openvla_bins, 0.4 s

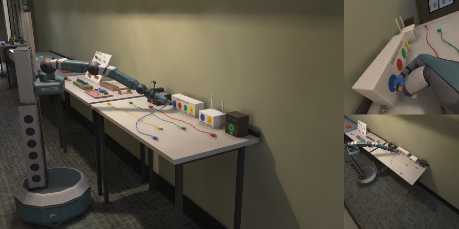R -1 -81 2451, 73 31 61, 48 40 -78, 4, tips 13 34 124, 16 60 125, 6 45 63. Base. Camera 683, 0 -96 -29

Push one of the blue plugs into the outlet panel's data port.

131 126 132 128 127 128 0 128 128 128 128 128 128 128 128 128 128 128 128
